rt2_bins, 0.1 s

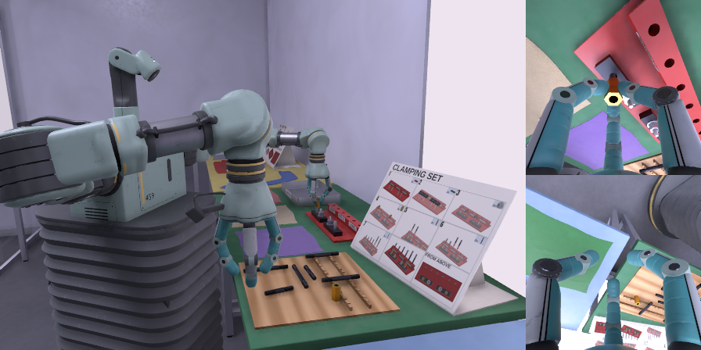R 481 -300 211, 0 0 -100, -43 90 0, 40, tips 0 -29 147, 24 14 147, -24 14 147. L 396 606 78, 0 -1 -100, 92 40 0, 14, tips 0 15 145, 13 -7 146, -13 -7 145. Base. Camera 707 -835 486, -34 92 -20, 94 34 -3

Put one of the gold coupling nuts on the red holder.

0 128 128 128 128 128 128 183 128 128 128 128 128 128 128 128 128 128 128 126 128 128 128 255 128 128 128 128 128 128 128 128 128 128 128 128
